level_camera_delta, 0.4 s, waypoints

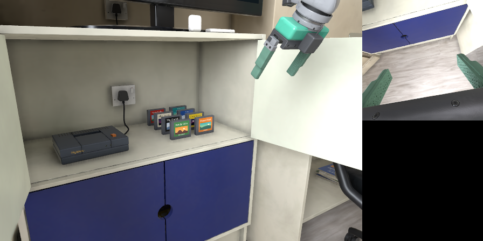R 220 52 618, -27 84 47, 87 0 50, 110. Base. Camera 941, 0 27 96, 100 0 0

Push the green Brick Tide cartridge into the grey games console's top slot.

R500595500
